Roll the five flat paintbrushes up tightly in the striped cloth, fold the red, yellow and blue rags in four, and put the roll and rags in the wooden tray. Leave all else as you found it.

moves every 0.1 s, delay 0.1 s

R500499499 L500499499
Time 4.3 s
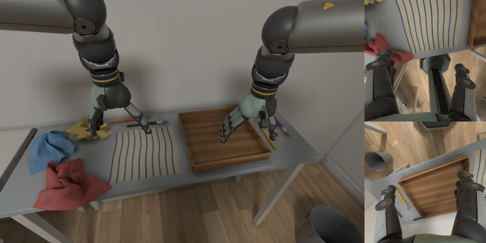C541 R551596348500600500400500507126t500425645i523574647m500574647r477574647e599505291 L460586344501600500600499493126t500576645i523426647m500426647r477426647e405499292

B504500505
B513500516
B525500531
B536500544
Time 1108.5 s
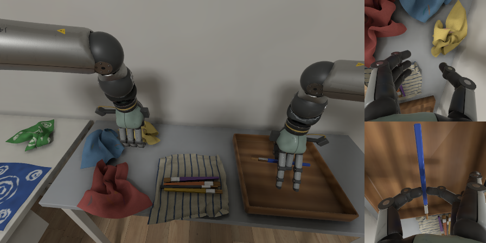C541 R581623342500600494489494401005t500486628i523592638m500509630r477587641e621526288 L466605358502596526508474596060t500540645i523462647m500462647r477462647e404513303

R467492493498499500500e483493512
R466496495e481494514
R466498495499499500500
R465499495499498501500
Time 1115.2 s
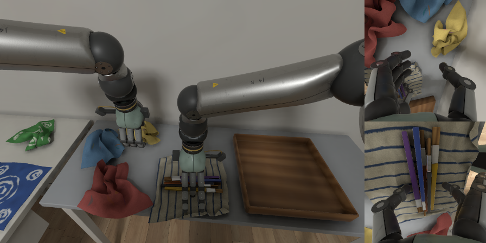C541 R509633330501599487503487401068t500459643i523601631m500544646r477601631e572529313 L466605359502596526508474596060t500540645i523462647m500462647r477462647e404514303

Rt500493501
R501501499t500493502
R501501499
R501499499
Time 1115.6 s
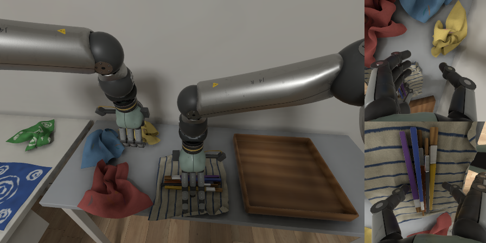C541 R509633330501599487503487401071t500455643i523601631m500544646r477601631e572529313 L466605359502596526508474596060t500540645i523462647m500462647r477462647e404514303

R501496499t500496501
R502493499500500500500
R505492498t500501501
R508493498501500500500t500503500
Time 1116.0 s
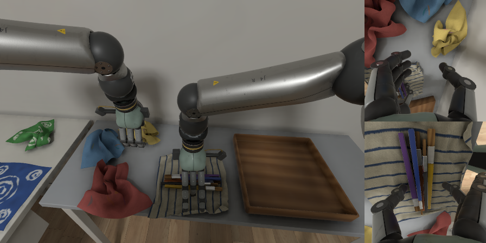C541 R509632329501599486503486401076t500451645i523601631m500544646r477601631e572528312 L466605358502597526508474596060t500540645i523462647m500462647r477462647e404513303

R509495498502500500500
R510496499502500500500t500503500
R510497498502501500500e509493496
R510497498502501500500t500501500e509496497
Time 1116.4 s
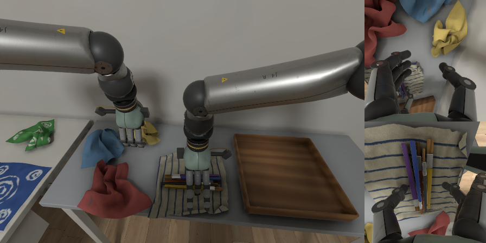C541 R513629329501599489503489401073t500453645i523601631m500544646r477601631e576526311 L466605358502596526508474596060t500540645i523462647m500462647r477462647e404513303

R511496498502500500500e510497497
R511497499502500500500
R511497499503500500500
R511497499
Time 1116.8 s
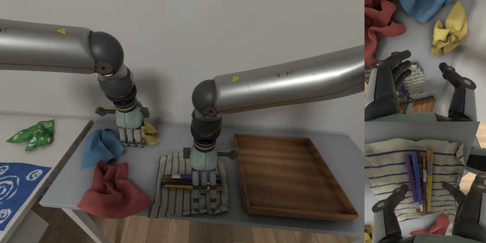C541 R517628329501600492502492400072t500454645i523601631m500544646r477601631e580524309 L466605358502596526508474596060t500540645i523462647m500462647r477462647e404513303

R510497498502500500500
R510497498502501500500
R509497498502501500500
R507498499
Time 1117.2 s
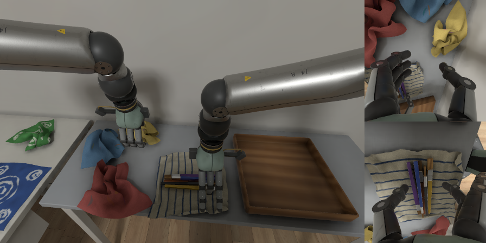C541 R521627329500600495502495400072t500454645i523601631m500544646r477601631e585523308 L466605358502596526508474596060t500540645i523462647m500462647r477462647e404514303

R505498499501500500500
hold
hold
hold
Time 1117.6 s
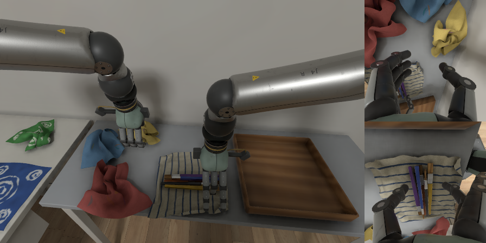C541 R524627329500600497501497400072t500454645i523601631m500544646r477601631e587523307 L466605358502596526508474596060t500540645i523462647m500462647r477462647e404513303

R501500500501500500500
R501501501
R502503502502500500500
R502505503
R502507503502500501500
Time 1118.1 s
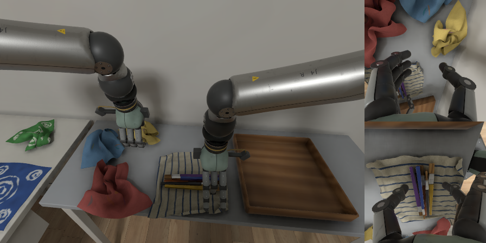C541 R524627330500600498501498400072t500454645i523601631m500544646r477601631e587523307 L466605358502596526508474596060t500540645i523462647m500462647r477462647e404513303

R501509502
R501509500501500500500
R500508499
R500505499
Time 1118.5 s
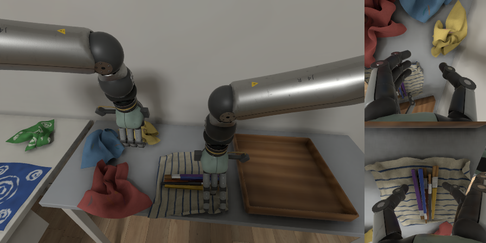C541 R524631331500600500501500400072t500454645i523601631m500544646r477601631e587525308 L466605358502596526508474596060t500540645i523462647m500462647r477462647e404513303

R501503499
R501501499
hold
hold
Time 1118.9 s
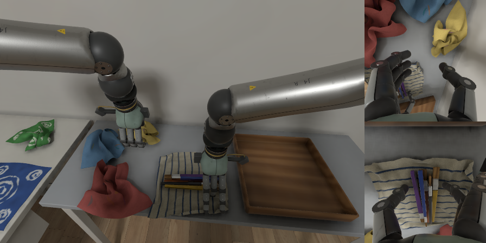C541 R524633331500600500501500400072t500454645i523601631m500544646r477601631e587526308 L466605358502596526508474596060t500540645i523462647m500462647r477462647e404513303

Rt500503496i500502498m500497495r500502498
Rt500507492m500493491
Rt500509487m500491487
Rt500510488i500502498m500494493
Rt500505497i500501499m500500501r500501499
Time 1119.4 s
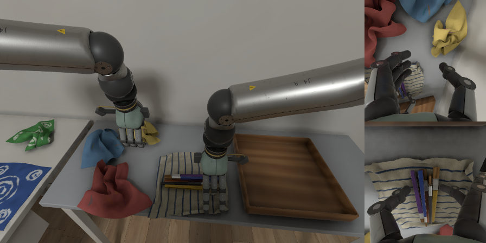C541 R524633331500600500501500400055t500462636i523600631m500534636r477600631e587526308 L466605358502596526508474596060t500540645i523462647m500462647r477462647e404513303

Rt500496504i500502498m500500499r500502498
Rt500497501m500497495
Rt500500497r500503497
Rt500503494
